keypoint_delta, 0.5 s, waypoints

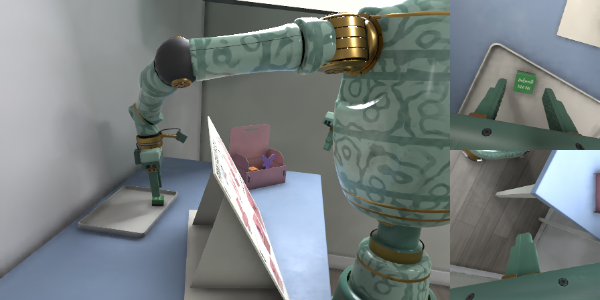R 403 387 1392, -35 91 -23, -76 -42 -49, 0. L -166 415 989, 13 99 1, 9 0 -100, 54. Base. Camera 467, 1 29 96, 100 -5 0

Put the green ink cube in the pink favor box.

R500500500504502502497498498 L505526500498501500498500500 B500500500
